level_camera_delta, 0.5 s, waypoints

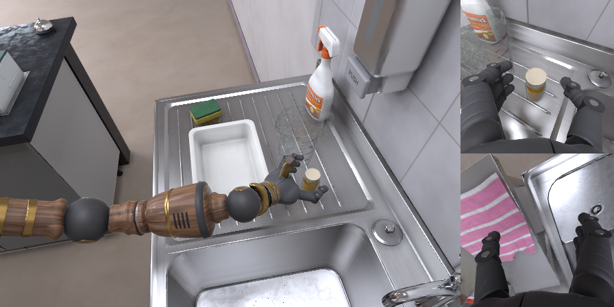R -74 622 -373, 0 100 0, 17 0 99, 126, tips 0 -75 145, 23 74 147, 0 74 147, -23 74 147. L 153 648 436, 73 41 54, 59 3 -81, 81, tips 0 50 145, 23 -48 146, 0 -48 147, -23 -49 147. Camera 1735, -7 77 63, 100 8 0

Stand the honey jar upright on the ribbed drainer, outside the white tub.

R500500500500500500500 L473448480500500500501t500501500i500500500m500500500r500500500
